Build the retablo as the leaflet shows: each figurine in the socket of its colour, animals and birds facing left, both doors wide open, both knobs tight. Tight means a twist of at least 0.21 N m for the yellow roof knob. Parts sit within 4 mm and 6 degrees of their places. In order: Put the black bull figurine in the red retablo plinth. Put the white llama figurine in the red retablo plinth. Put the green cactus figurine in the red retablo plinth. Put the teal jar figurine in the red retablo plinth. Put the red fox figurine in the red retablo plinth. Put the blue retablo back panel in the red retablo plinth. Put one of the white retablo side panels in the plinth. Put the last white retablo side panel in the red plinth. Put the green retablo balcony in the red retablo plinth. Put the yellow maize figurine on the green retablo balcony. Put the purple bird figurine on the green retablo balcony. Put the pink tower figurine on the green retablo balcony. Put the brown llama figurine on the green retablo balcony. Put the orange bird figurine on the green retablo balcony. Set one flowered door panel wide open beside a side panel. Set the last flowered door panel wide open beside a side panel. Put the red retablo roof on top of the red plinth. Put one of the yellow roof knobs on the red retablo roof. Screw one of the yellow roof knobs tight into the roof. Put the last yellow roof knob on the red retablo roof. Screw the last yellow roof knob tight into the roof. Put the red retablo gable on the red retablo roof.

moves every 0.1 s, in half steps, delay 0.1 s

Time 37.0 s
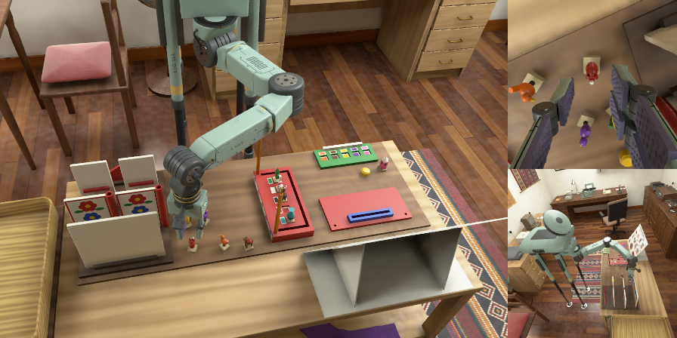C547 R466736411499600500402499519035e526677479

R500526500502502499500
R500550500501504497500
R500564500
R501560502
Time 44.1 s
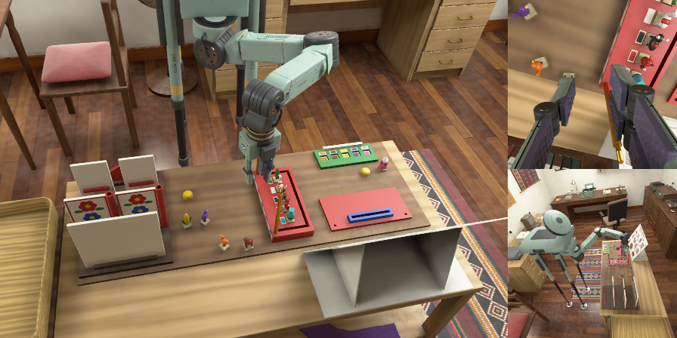C547 R502702431499600501583500556033e547660507

R384480457501458502500
R386494456501458502500e436492429
R389500457501458502500e435500431
R387502458501458502500
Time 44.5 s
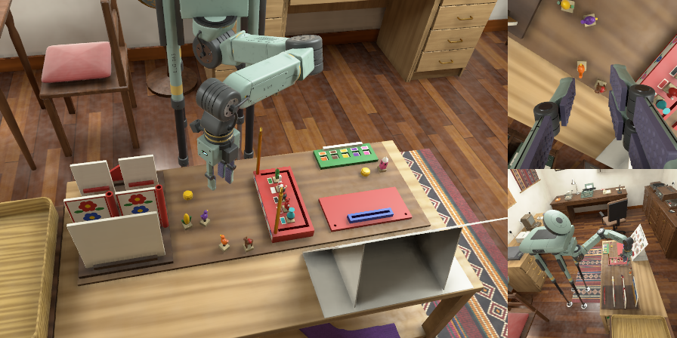C547 R481699423498600502566500576033e537656495

R387502458501458502500
R384502457499458503500
R386500456499458503500
R386500456499458503500
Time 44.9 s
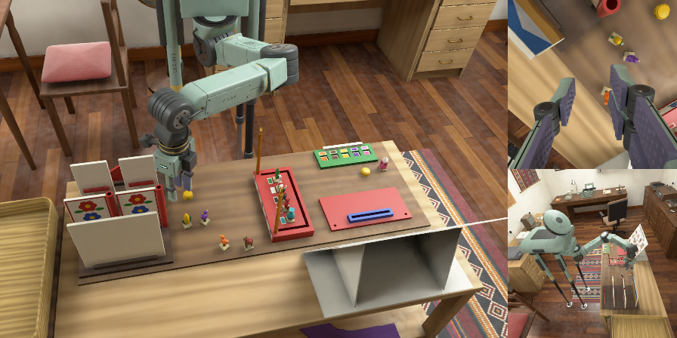C547 R454700413496600503536499593033e515655479

R386500456499458503500
R384500457499458503500
R389500457496460501500
R390500457496460501500
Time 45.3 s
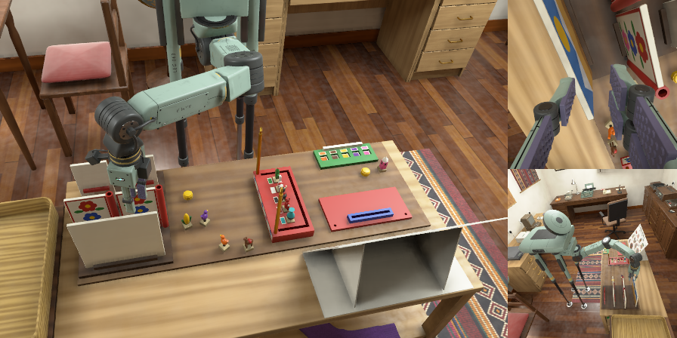C547 R430699404495600501507499600033e492656471

R393502458497460503500
R403502463499464503500
R429504471498474501500
R458506481496484501500
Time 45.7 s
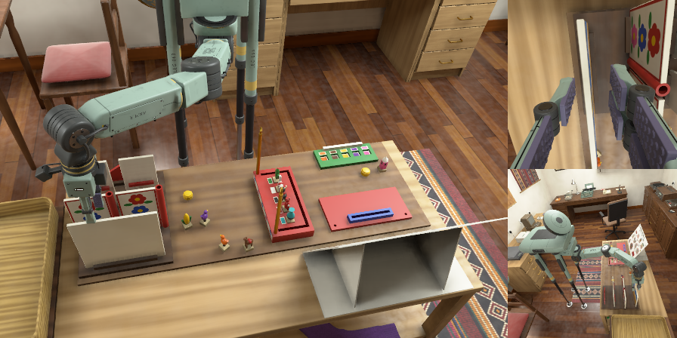C547 R412699398493600500484499599033e472658468

R482506489496492501500
hold
hold
hold
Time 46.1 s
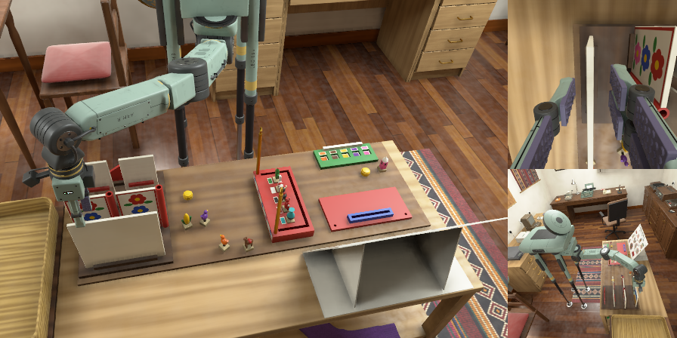C547 R408700396493600498478500598033e465659468

R503518497
R503538495
R503548495501500497500
R501546497
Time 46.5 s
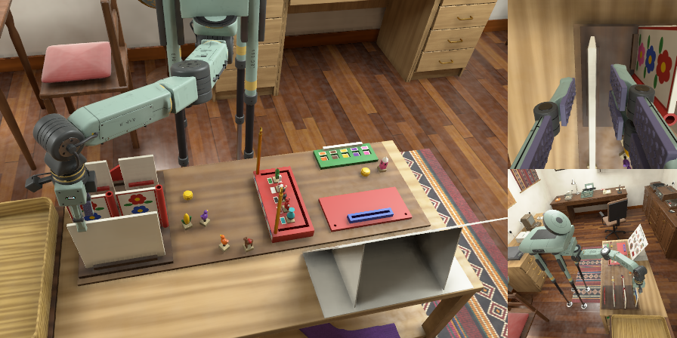C547 R409705395493600498479500598033e466661468

R500558500500500500500
R502574499
R502572499
R500556500
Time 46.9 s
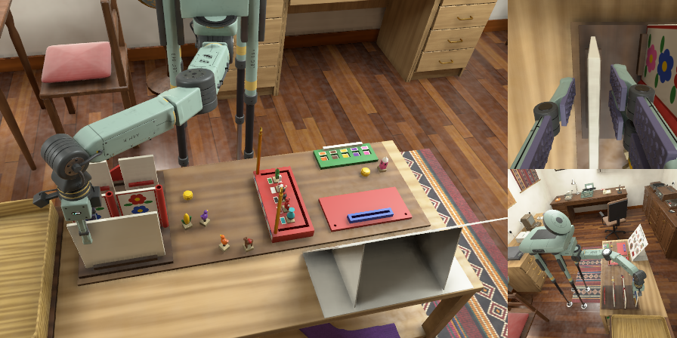C547 R409718395494600499479500598033e469666466

R498532501
R500516500
hold
hold
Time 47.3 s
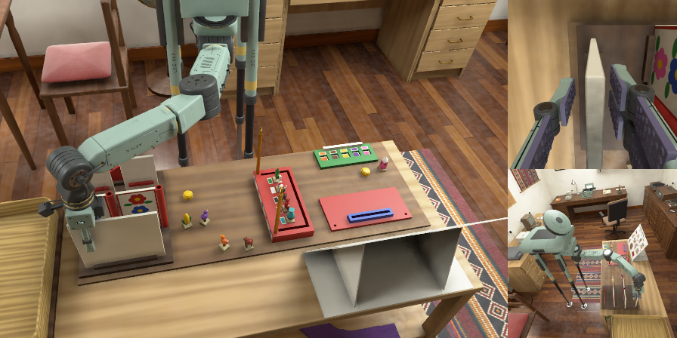C547 R409725395494600499479500598033e471670465

hold
R500500500500500500468
hold
hold
hold
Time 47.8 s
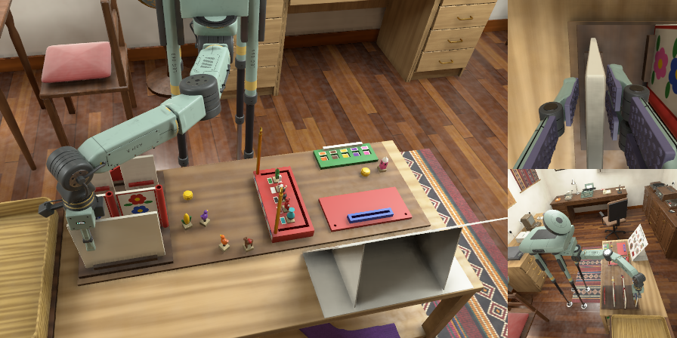C547 R409725395494600499479500598022e471670465

hold
hold
hold
hold
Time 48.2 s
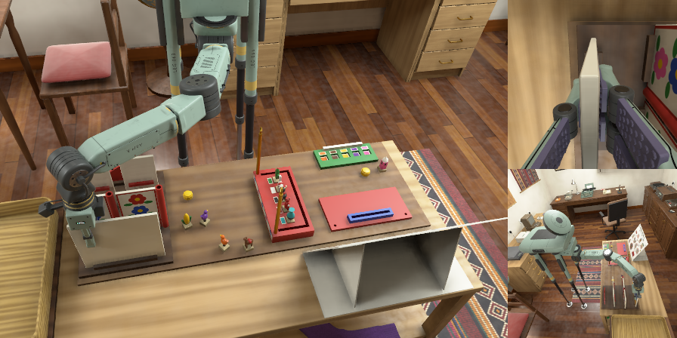C547 R409725395494600499479500598008e471670465

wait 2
R500484500
R502464499
R508432499500498500500
R521408499500494500500
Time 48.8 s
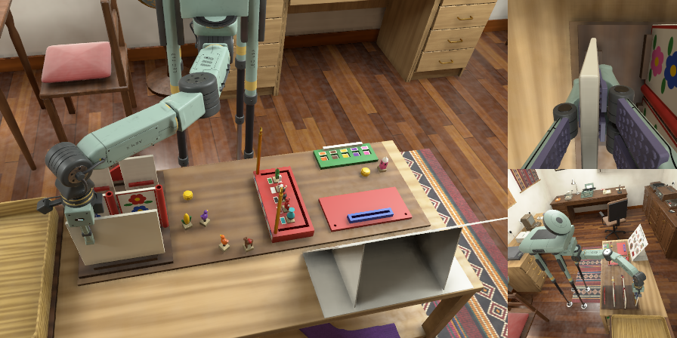C547 R409718395493600499478500598008e471667466

R550392498499486498500
R578394501499476498500
R604404507500468500500
R613422517502466499500
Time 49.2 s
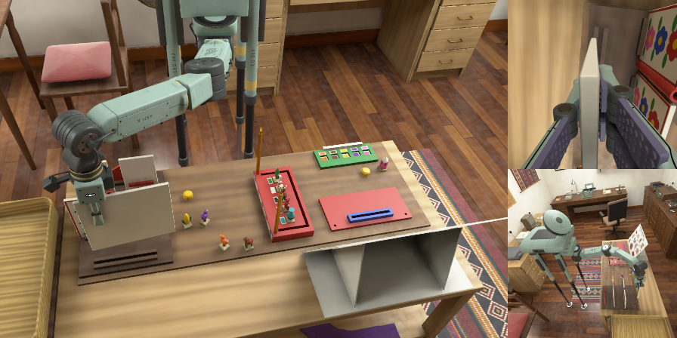C547 R424696395494600497463501593008e479656469

R620446525502464499500
R622472535502462499500
R620492542502462499500
R620498550502460499500e618492549
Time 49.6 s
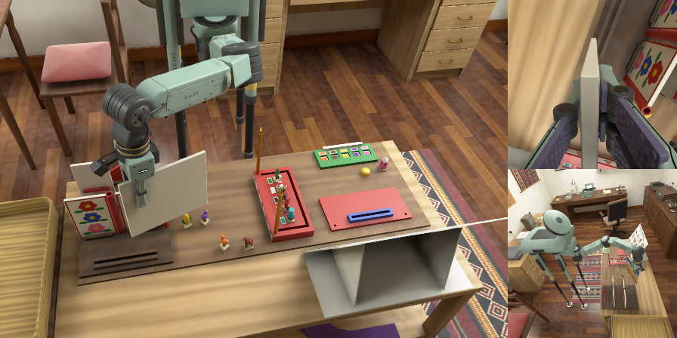C547 R446689401495600495442501582008e497650474

R615500554502462499500e609498554
R614500556502462499500e605514553
R615500560502462499500e599514562
R613500561502462499500
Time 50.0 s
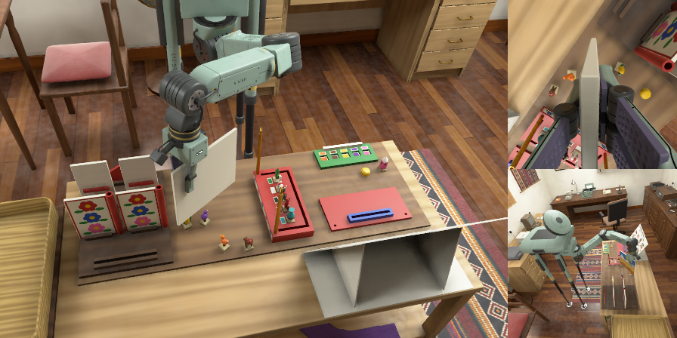C547 R473689414496600493420501560008e526650489

R614500563502460499500
R613500561504460501500
R615500558503462501500
R616500556502462499500
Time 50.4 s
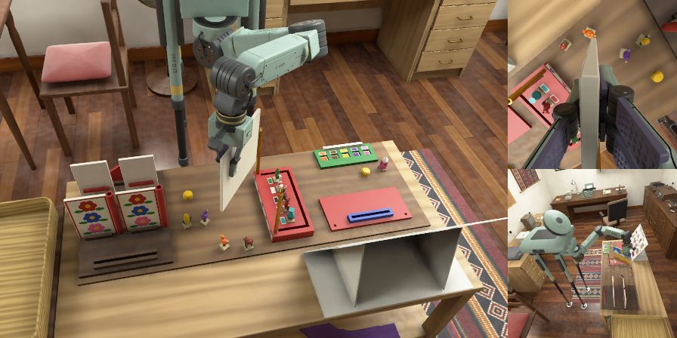C547 R494689425497600493408500538008e539649502

R617500551502462499500
R620500548502460499500
R621500539502462499500
R620500531502462499500
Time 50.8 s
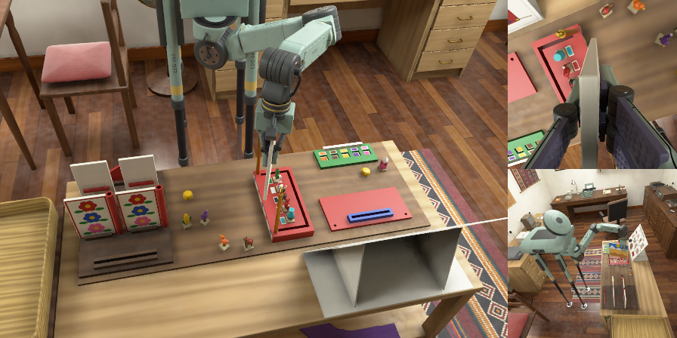C547 R518689435499600492401500511008e549649520

R623508522502462499500
R616522513502464499500
R594552504499472498500
R564578497499480498500
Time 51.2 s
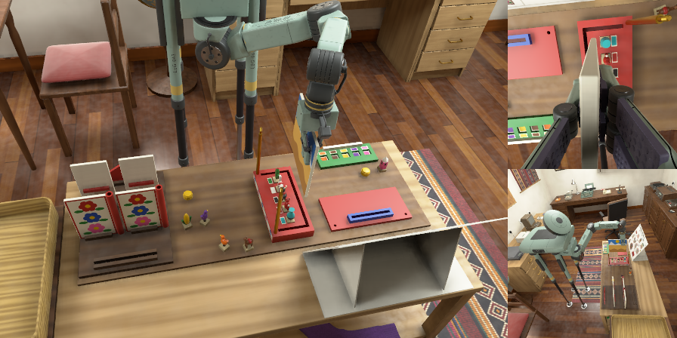C547 R543692439501600493401500485008e554651530

R535598497
R512598498502496499500
R500578500
R498548501
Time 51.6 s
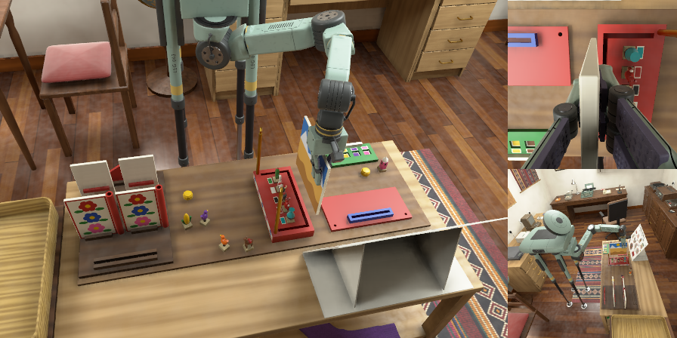C547 R549711439502600493402501478008e558659532

R498522501
hold
R500500500
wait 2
R496500499
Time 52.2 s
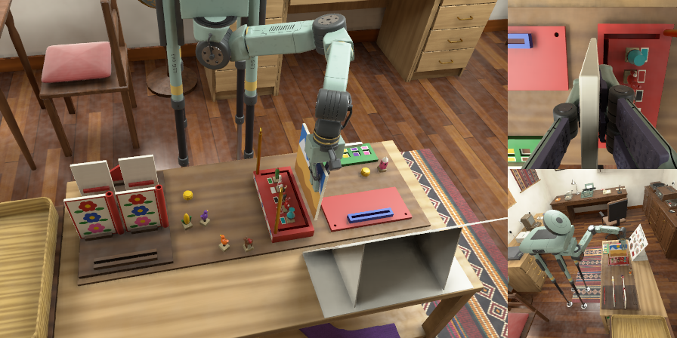C547 R549716439502600493402501478008e559662532

R490500501502500499500
R488502502
R487502500504500499500
R489502498504502501500
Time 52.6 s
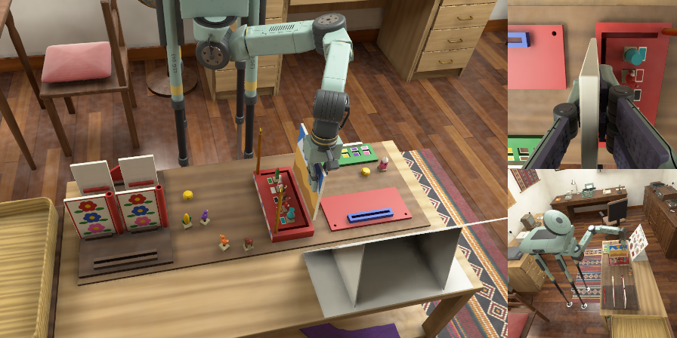C547 R548716439502600494402501478008e559662532

R491502497
R491502497503500501500
R489504498
R491504497
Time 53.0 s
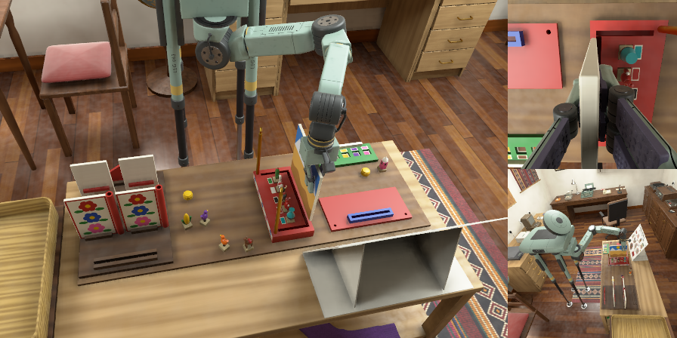C547 R546717438502600496402501479008e558662530

R493506498503500501500
R494508500
R496510501
R498510501
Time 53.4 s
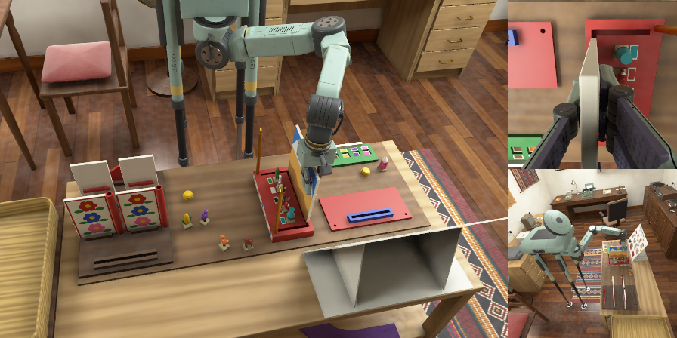C547 R544718438502600497402501479008e558662529

R500508500
R500508500
R501506497
R501504496
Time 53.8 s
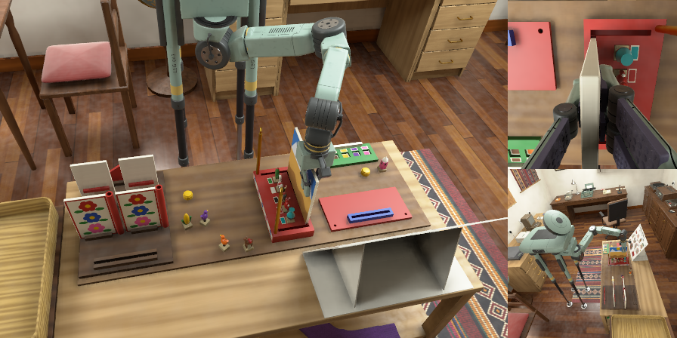C547 R544720438502600497402501479008e558663529

R501500496497500499500
R500500500
R501500502496500499500
R499504504496500499500
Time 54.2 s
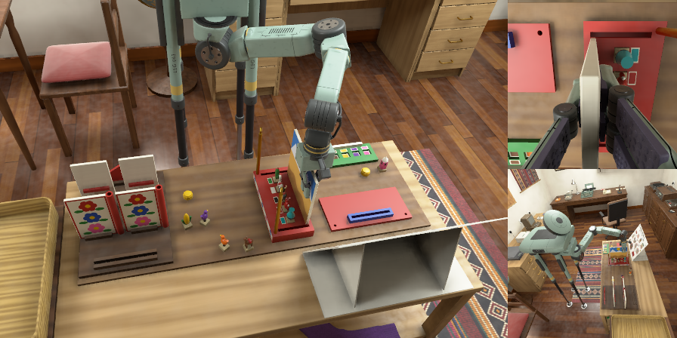C547 R544721438502600496402501479008e558663529

R499506503
R501510502497502499500
R501510502
R501510502
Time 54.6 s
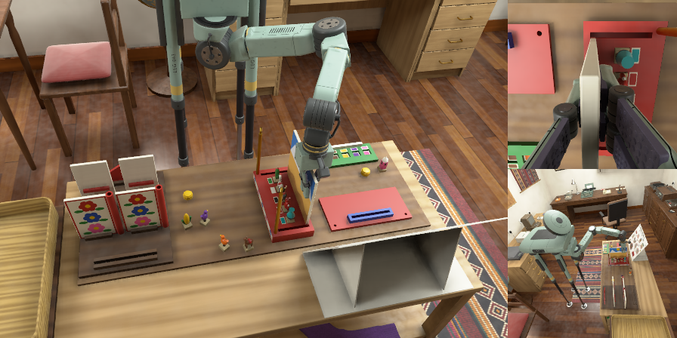C547 R544722438503600494402501479008e559664531

R500510500
R500508500
R500504500
hold
